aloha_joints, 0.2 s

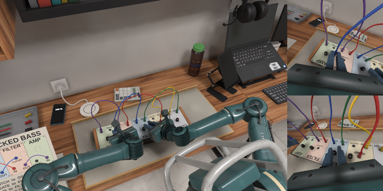R joints 105 27 -104 120 -146 63 90, 508 16 117, 79 36 -49, 41 -91 0, 15. L joints 123 40 -115 129 -128 82 105, 497 168 146, 81 17 -57, 20 -98 0, 8. Torso joints 191. Base. Camera -50 231 919, 66 -23 -71, -32 -95 0
[2.144, 0.704, -2.002, 2.251, -2.229, 1.438, 1.827, 0.08, 1.825, 0.469, -1.818, 2.095, -2.541, 1.105, 1.568, 0.14, 0.191, 0.000, 0.000, 0.000]

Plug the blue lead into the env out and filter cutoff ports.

[2.112, 0.570, -1.964, 2.209, -2.203, 1.489, 1.906, 0.00, 1.861, 0.574, -1.820, 2.233, -2.531, 1.134, 1.575, 0.17, 0.191, 0.000, 0.000, 0.000]
